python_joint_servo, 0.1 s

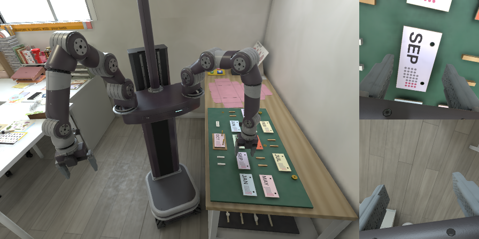R joints 38 24 12 112 0 31 -39, 341 -411 1034, 0 0 -100, 0 100 0, 94. L joints 27 48 20 102 0 9 -52, 378 351 867, 0 0 -100, 42 91 0, 72. Torso joints 798. Base. Camera 931 -165 1621, -77 23 -59, 33 94 -5
right.servo_j([0.672, 0.427, 0.215, 1.961, 0.000, 0.539, -0.672])
right.gripper.move(0.094)
left.servo_j([0.472, 0.844, 0.353, 1.788, 0.001, 0.156, -0.907])
left.gripper.move(0.072)
torso.move(0.798)
base.move(0.000, 0.000, 0.000)

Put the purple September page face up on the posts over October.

right.servo_j([0.671, 0.428, 0.214, 1.960, 0.000, 0.540, -0.671])
left.servo_j([0.469, 0.855, 0.355, 1.780, 0.002, 0.150, -0.905])
